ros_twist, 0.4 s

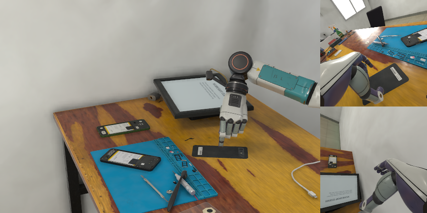R 541 13 493, 0 0 -100, 100 0 0, 93, tips 15 -10 122, 21 103 119, 4 105 123, -13 105 119, -28 101 98. L 416 357 47, 19 5 -98, 29 -96 1, 40, tips 15 -7 117, 15 -88 118, 6 -36 86, -9 -31 78, -19 -32 70. Camera 44 1599 692, 38 -84 -39, -91 -40 -2

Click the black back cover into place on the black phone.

right_twist: {linear: {x: 0.000, y: 0.000, z: 0.000}, angular: {x: 0.00, y: 0.00, z: 0.00}}
right_gripper: {position: 0.093}
right_thumb: {thumb_x: 0.000, thumb_y: 0.000, thumb_z: 0.000}
right_index: {index_x: 0.000, index_y: 0.000, index_z: 0.000}
right_middle: {middle_x: 0.000, middle_y: 0.000, middle_z: 0.000}
right_ring: {ring_x: 0.000, ring_y: 0.000, ring_z: 0.000}
right_little: {little_x: 0.000, little_y: 0.000, little_z: 0.000}
left_twist: {linear: {x: 0.008, y: -0.014, z: -0.084}, angular: {x: 0.00, y: 0.00, z: 0.00}}
left_gripper: {position: 0.040}
left_thumb: {thumb_x: 0.000, thumb_y: 0.000, thumb_z: 0.000}
left_index: {index_x: 0.000, index_y: 0.000, index_z: 0.000}
left_middle: {middle_x: 0.000, middle_y: 0.000, middle_z: 0.000}
left_ring: {ring_x: 0.000, ring_y: 0.000, ring_z: 0.000}
left_little: {little_x: 0.000, little_y: 0.000, little_z: 0.000}
